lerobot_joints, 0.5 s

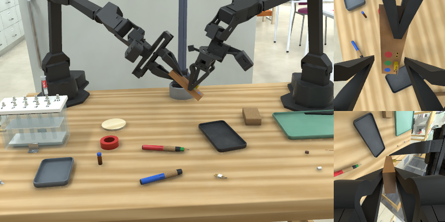R joints 52 15 90 37 31 31, 361 21 203, 20 76 -61, -4 63 77, 15. L joints 46 15 82 15 62 121, 376 69 183, 8 -43 -90, -98 14 -16, 55. Camera 1312 124 530, -90 -13 -41, -13 99 -3
{"right_j1.pos": 52.1, "right_j2.pos": 14.8, "right_j3.pos": 89.6, "right_j4.pos": 37.2, "right_j5.pos": 31.3, "right_j6.pos": 30.8, "right_grip.pos": 23, "left_j1.pos": 46.4, "left_j2.pos": 15.2, "left_j3.pos": 81.6, "left_j4.pos": 15.5, "left_j5.pos": 61.9, "left_j6.pos": 121.4, "left_grip.pos": 83}

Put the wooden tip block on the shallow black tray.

{"right_j1.pos": 52.0, "right_j2.pos": 14.8, "right_j3.pos": 89.6, "right_j4.pos": 37.2, "right_j5.pos": 31.4, "right_j6.pos": 30.9, "right_grip.pos": 8, "left_j1.pos": 46.6, "left_j2.pos": 15.3, "left_j3.pos": 81.6, "left_j4.pos": 15.5, "left_j5.pos": 62.0, "left_j6.pos": 121.3, "left_grip.pos": 36}
